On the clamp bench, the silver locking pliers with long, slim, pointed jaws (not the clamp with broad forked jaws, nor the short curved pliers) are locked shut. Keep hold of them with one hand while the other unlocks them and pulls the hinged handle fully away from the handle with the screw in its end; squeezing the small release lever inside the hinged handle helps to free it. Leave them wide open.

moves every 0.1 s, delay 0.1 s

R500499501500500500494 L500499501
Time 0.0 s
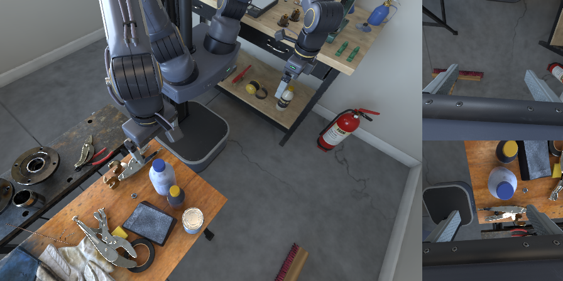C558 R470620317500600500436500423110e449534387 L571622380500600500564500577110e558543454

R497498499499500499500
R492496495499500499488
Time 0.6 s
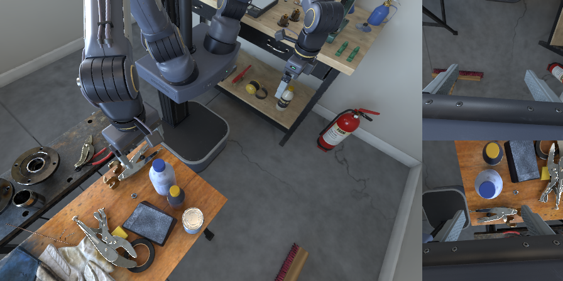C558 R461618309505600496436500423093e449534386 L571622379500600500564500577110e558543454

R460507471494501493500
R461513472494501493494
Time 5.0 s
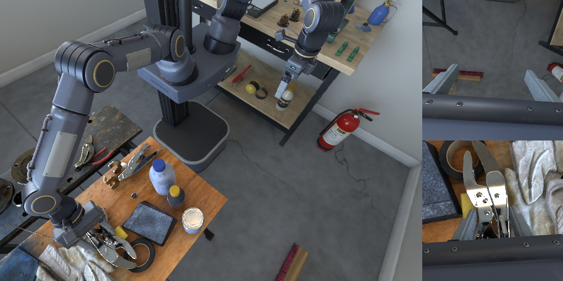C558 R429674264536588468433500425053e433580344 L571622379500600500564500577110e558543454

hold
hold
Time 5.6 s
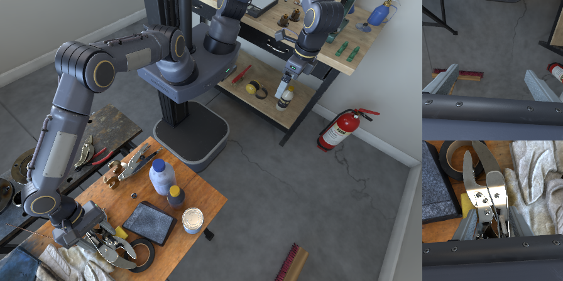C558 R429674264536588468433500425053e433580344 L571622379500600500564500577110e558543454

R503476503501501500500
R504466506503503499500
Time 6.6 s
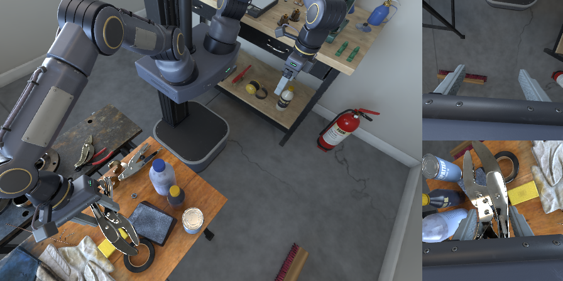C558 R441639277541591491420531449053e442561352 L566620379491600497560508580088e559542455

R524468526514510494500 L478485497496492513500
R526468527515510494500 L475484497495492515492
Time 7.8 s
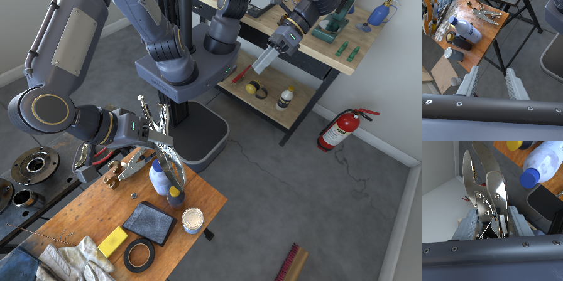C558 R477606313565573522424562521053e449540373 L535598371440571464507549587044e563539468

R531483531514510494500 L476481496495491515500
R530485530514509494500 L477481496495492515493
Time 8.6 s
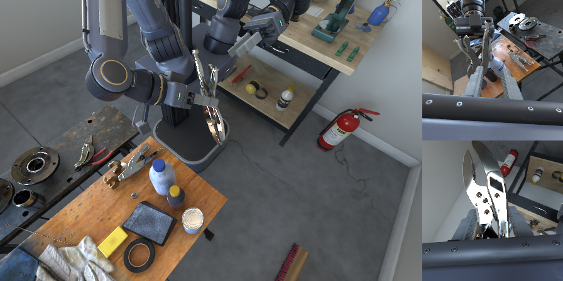C558 R504598339583549527447552567053e447533391 L517583366428536441465555576030e566538475

R518502518509506497500 L492493500498497505500
R511501512505503498500 L495494500499498503500
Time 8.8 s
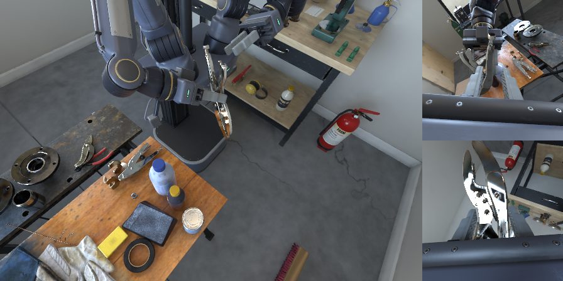C558 R510599344586544526453547574053e446532394 L514581365428531438460554574030e566538476

R504499506502501498500 L497497501499499502500
hold
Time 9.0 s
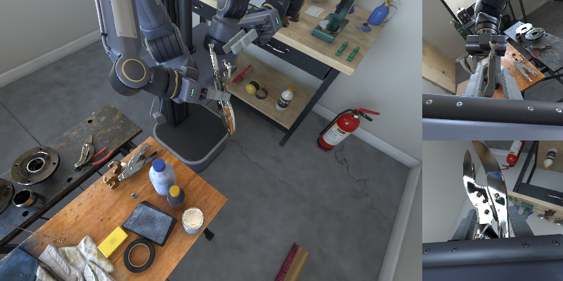C558 R512599346587542526455546576053e446532395 L514580365428529437458554573030e566538476

hold
hold
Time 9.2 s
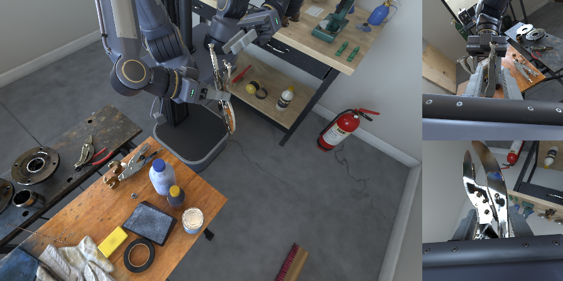C558 R511599346587542526455546577053e446532395 L513580365428529437457554573030e567538476

hold
hold
L500498503
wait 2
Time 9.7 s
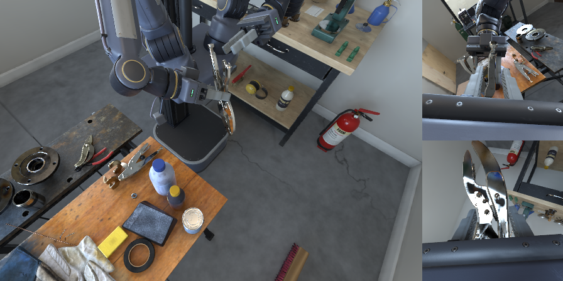C558 R511599346587542526455546577053e446532395 L513580365428529437457554573030e567538476

L500499502
hold
L499499501
L496501498
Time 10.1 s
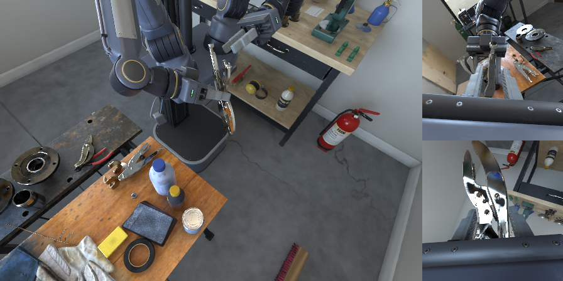C558 R511599346587542526455546577053e446532395 L513580366428529437457554573030e567538476

L492503495
L486506490500499501500
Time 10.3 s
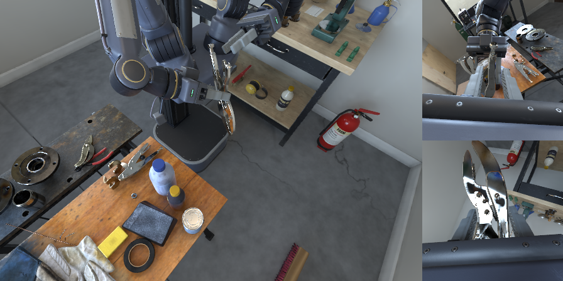C558 R511599346587542526455546577053e446532395 L513580365428529437457554573030e567538476

L483508486
L483507486
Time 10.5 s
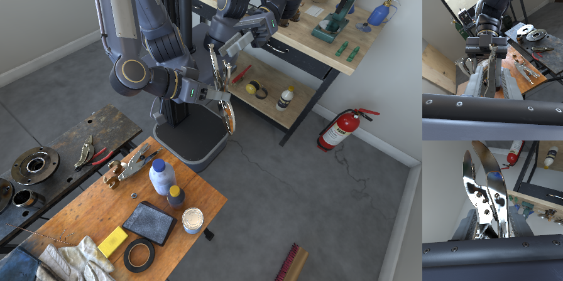C558 R511599346587542526455546577053e446532395 L510582362428528436457553573030e567539472

L484505488
L489503493
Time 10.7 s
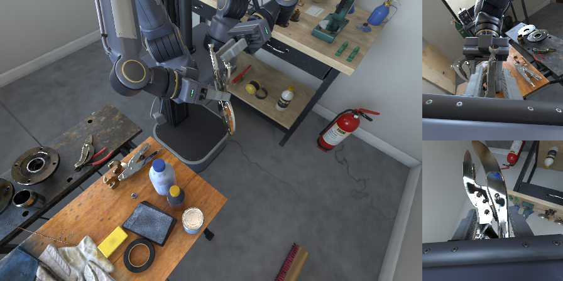C558 R511599346587542526455546577053e446532395 L506584359428528436456553573030e566540468

L493502496
L497500499
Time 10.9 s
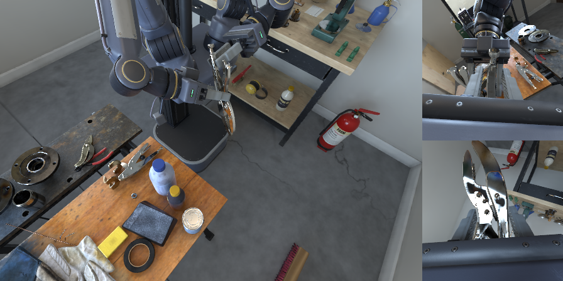C558 R511599346587542526455546577053e446532395 L504585356428528436456553573030e566541465

hold
hold
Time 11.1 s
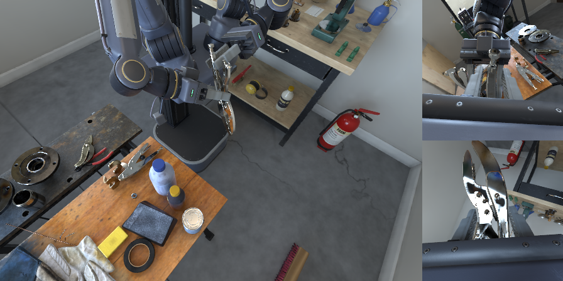C558 R511599346587542526455546577053e446532395 L503585356429528436456553572030e566542464

L500499502500500500470
hold
hold
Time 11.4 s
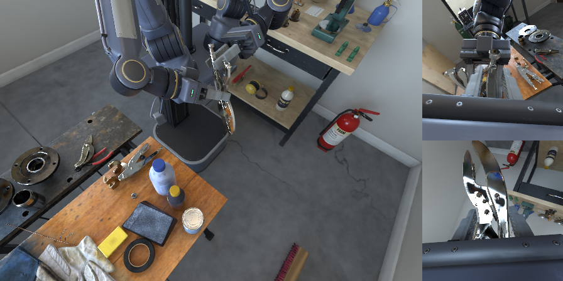C558 R511599346587542526455546577053e446532395 L503585356429528436456553573030e566542464

hold
hold
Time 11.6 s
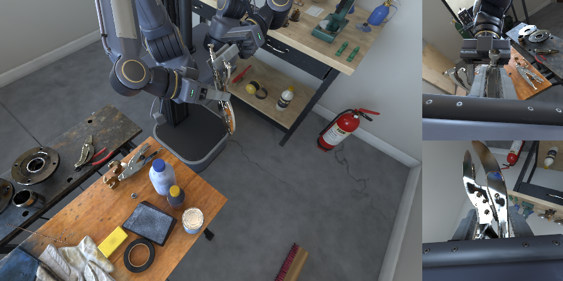C558 R511599346587542526455546576053e446532395 L503585356429528436456553572017e566541464

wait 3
R500499502500501500511
hold
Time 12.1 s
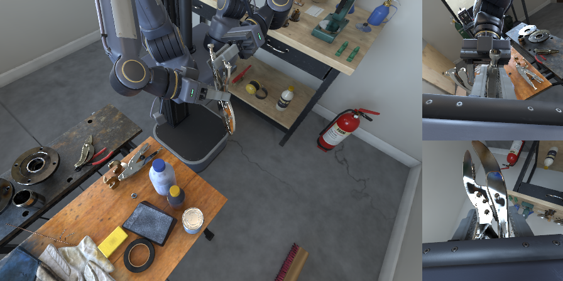C558 R511599346587542526455546576053e446532395 L503585356428528436456553573017e566541464

hold
R500499501
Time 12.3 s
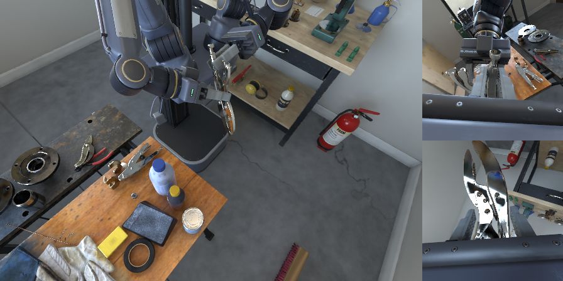C558 R511599346587542526455546577063e446532396 L503585356428529436456552573017e566542464

hold
hold
R498498501
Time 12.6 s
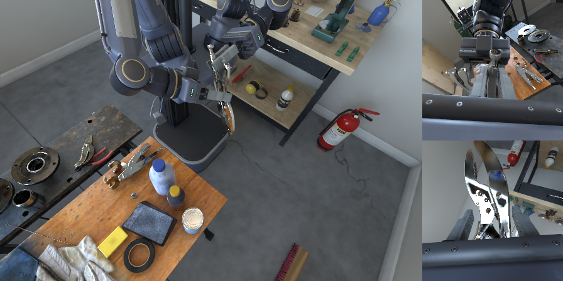C558 R511599346587542525455546577064e446532396 L503585356428529436456552573017e566541464

R494496500
R488492499500500500495
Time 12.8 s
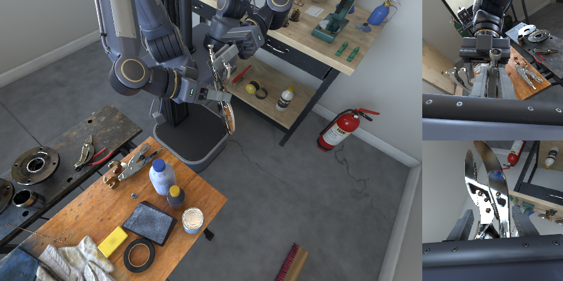C558 R511599346587542525455546577064e446532396 L503585356428529436456552573017e566541464

R484487498501500500500
R485480497502499501486
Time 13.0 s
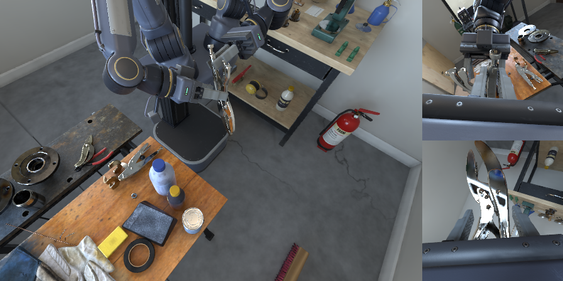C558 R508597345587542525455546577064e445532396 L503585356428529436456552573017e566541464

R491471498503499502500
R497465500504500503486
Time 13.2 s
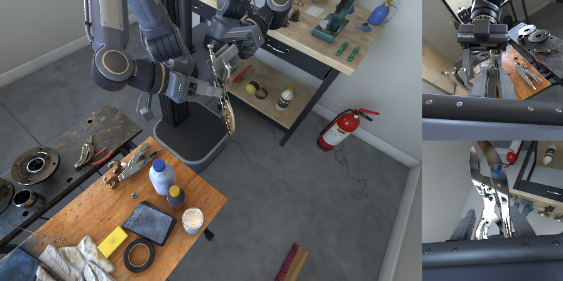C558 R505592344587542527454544578051e445531397 L503585356428529436456552573017e566541464

R499462502505500503500
R500467502505500502500
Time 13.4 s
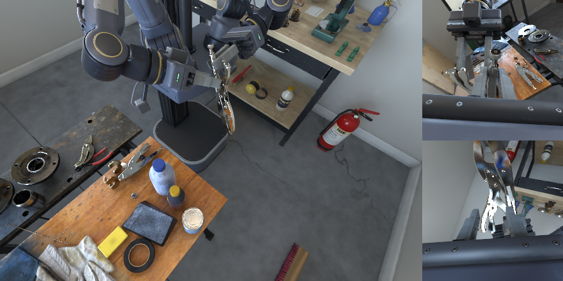C558 R504584344585544528454540579043e444531400 L503585356428529436456552573017e566541464

R501475501503500501500
R500485501502500501500
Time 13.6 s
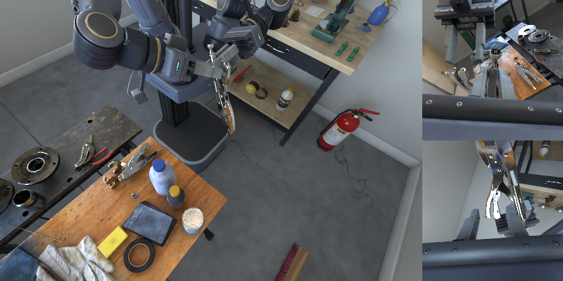C558 R504577344585544530453536580043e444531401 L503585356428529436456552573017e566541464

R500493502
hold
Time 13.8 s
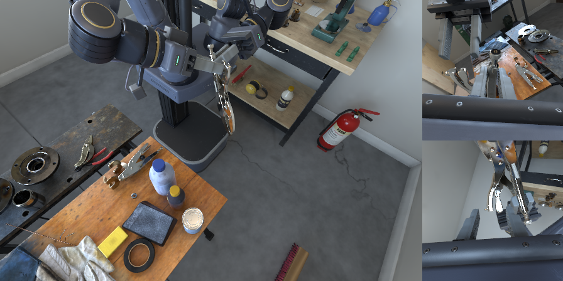C558 R504575344584544530452535581043e444531402 L503585356428529436456552573017e566541464

hold
hold
R502502503
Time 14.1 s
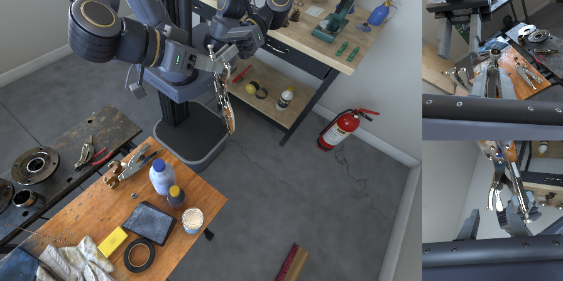C558 R505575344584544530452535581043e444531402 L503585356428529436456552573017e566541464

R505504504500499500500
R509506505
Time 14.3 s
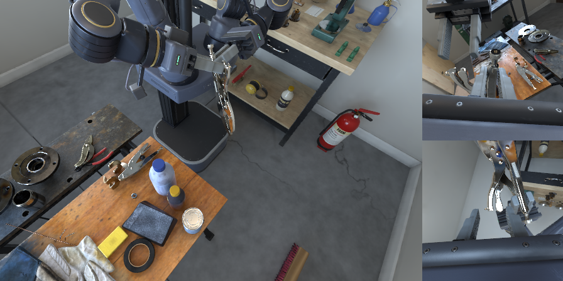C558 R505575344584544530453535581043e444531402 L503585356428529436456552573017e566541464

R511507506
R512506506
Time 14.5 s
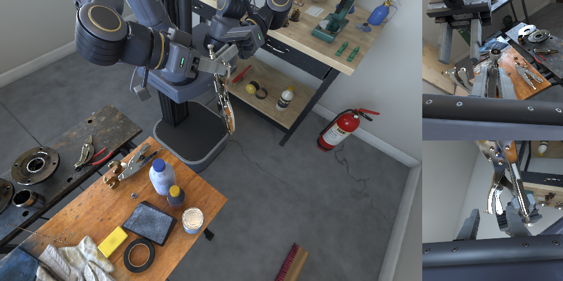C558 R507577345584544531452535580043e444531401 L503585356428529436456552573017e566541464

R511504506
R509503505
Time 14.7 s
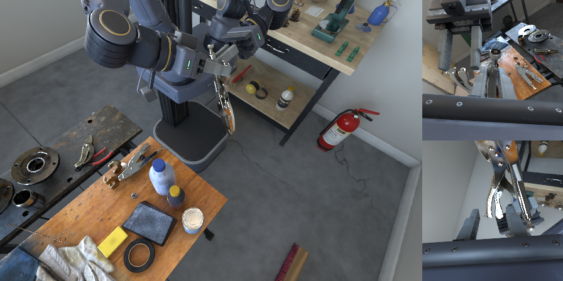C558 R509578346584544531452535580043e444531401 L503585356428529436456552573017e566541464

R506502504
R503501503
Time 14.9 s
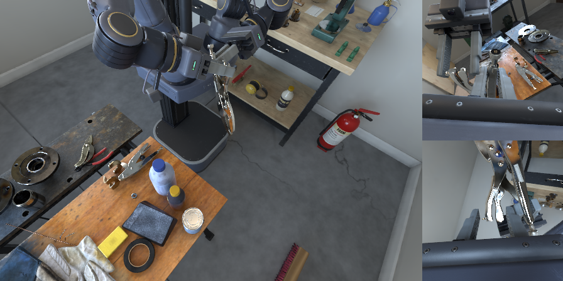C558 R512579346584544531452535580043e444531401 L503585356428529436456552573017e566541464

hold
hold
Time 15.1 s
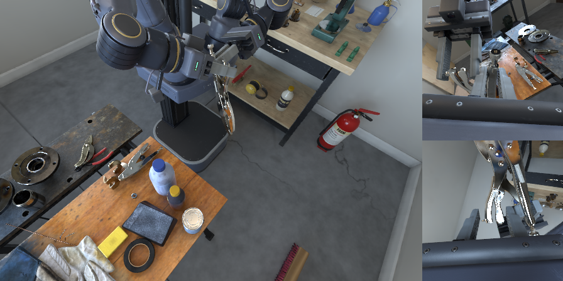C558 R512580347584544531452535580043e444531401 L503585356428529436456552573017e566541464

R499499502499500499460
R499499502499500499460
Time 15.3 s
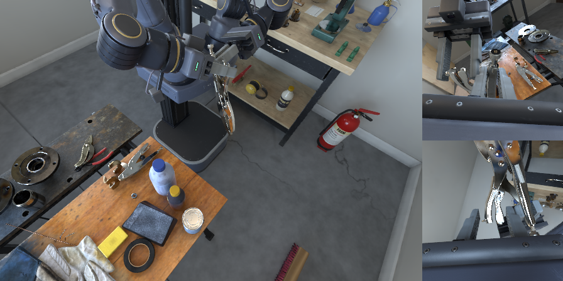C558 R512580347584544531452535580043e444531401 L503585356428529436456552573017e566541464

R500499502500500500460
R500499501500500500465
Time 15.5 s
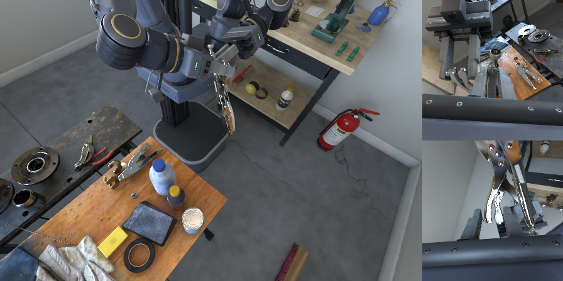C558 R512580347584544531452536580028e444531401 L503585356428529436456552573017e566541464

hold
R500499502
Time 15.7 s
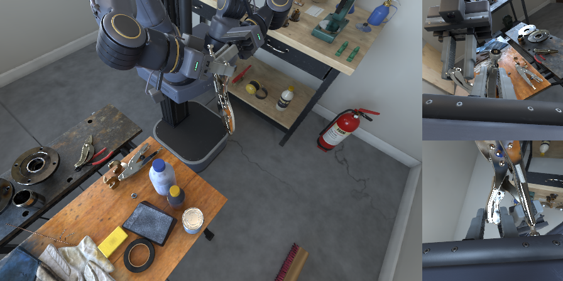C558 R512580347584544531452535580024e444531401 L503585356428529436456553573017e566541464

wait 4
R502498500503500502500
R503497497507500505500
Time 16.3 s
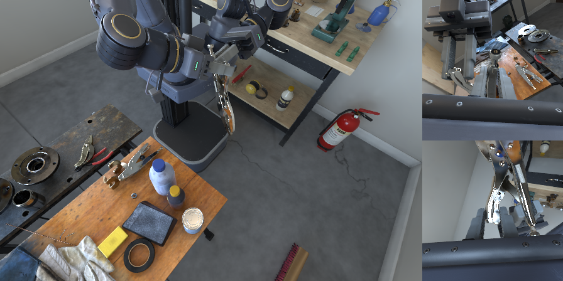C558 R512580347584544531452536580024e444531401 L503585356428529436456553573017e566541464

R505496494510499506500
R506496493511499507500
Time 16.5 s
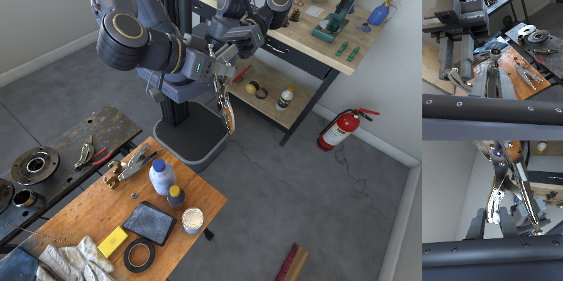C558 R513579345583545533451529582024e444531399 L503585356428529437456553573017e566541464

R506496491512500507500
R506496491513500507500
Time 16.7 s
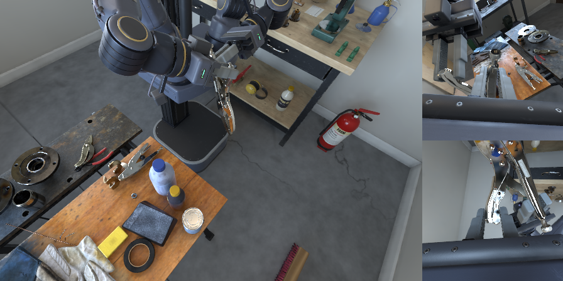C558 R514578343580546538449520584024e446532395 L503585356428529436456552573017e566541464

R507496491513500507500
R507496491513500507500
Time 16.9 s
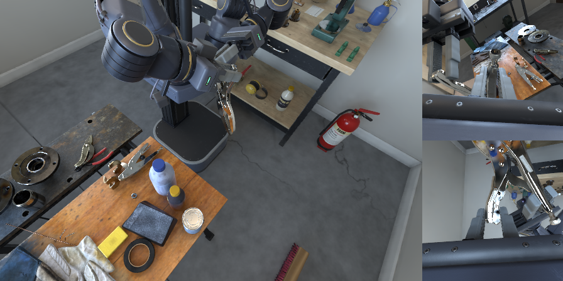C558 R516577341578547542448509585024e448533390 L503585356428529436456552573017e565541464

R506497492512501507500
R505498493510501506500
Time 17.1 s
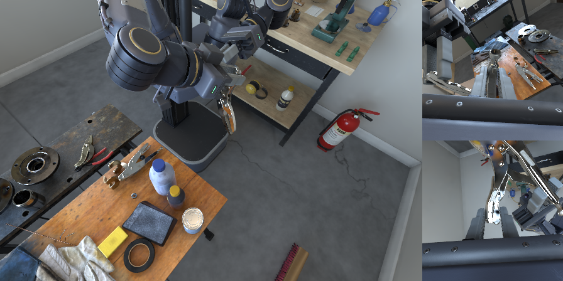C558 R517577338575547547448497585024e450534385 L503585356429529436456552573017e565541464

R505498494510500506500
R504499494509500505500
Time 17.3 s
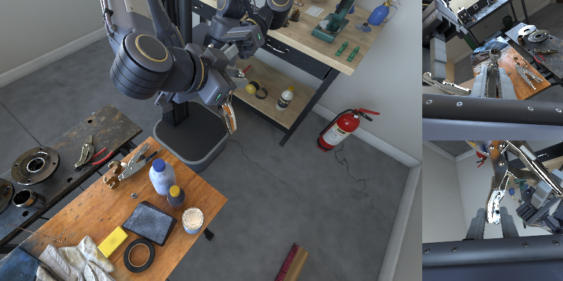C558 R519577337573547550449488585024e452536381 L503585356428529436456552573017e565541464

R503499496507500504500
R502499498505500503500
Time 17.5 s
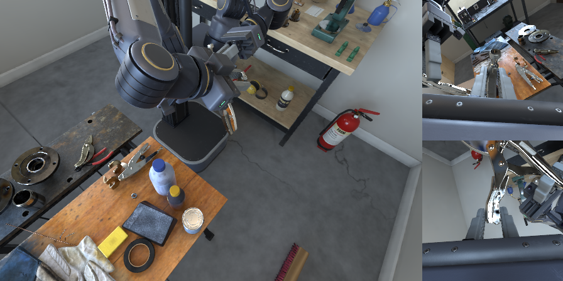C558 R520577335570546554449480584024e454537377 L503585356429529436456552573017e565541464

R501499500
hold
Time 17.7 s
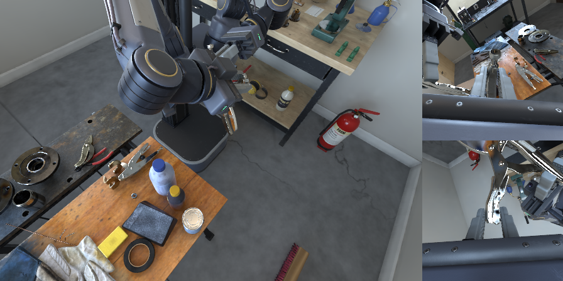C558 R520577334569546555450476583024e455538375 L503585356429529436456552573017e565541464

hold
R500498501501500500515
hold
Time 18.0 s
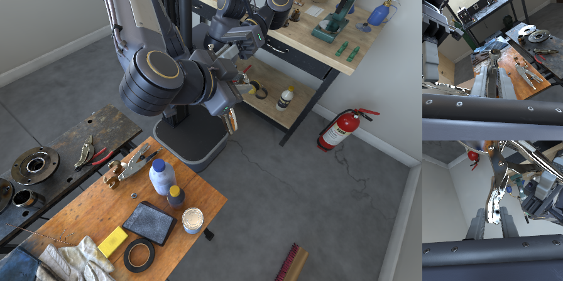C558 R520577334569546556450475583024e455538375 L503585356429529436456552573017e565541464

hold
hold
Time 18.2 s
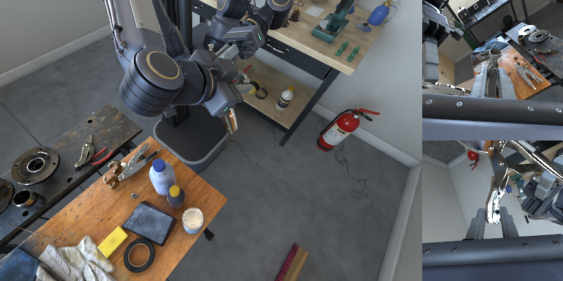C558 R520577334569546556450475583024e455538375 L503585355429529436456552573017e565541464

hold
hold
